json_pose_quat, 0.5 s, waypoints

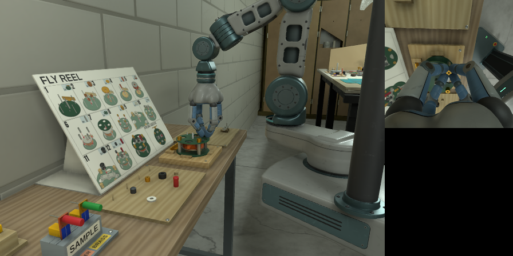R 436 107 75, 0 0 -100, -98 21 0, 9, tips 0 -14 158, 14 0 158, 0 14 158, -14 0 157. Base. Camera -233 713 317, 75 -62 -25, -64 -77 -1
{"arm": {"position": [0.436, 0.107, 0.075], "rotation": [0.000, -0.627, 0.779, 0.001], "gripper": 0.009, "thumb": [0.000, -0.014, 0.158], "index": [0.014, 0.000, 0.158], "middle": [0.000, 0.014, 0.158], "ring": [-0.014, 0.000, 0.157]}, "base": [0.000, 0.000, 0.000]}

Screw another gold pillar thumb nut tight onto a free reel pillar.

{"arm": {"rotation": [0.001, -0.140, 0.990, 0.001], "gripper": 0.000, "thumb": [0.000, -0.004, 0.153], "index": [-0.002, 0.000, 0.149], "middle": [0.000, -0.002, 0.149], "ring": [0.001, 0.000, 0.149]}}
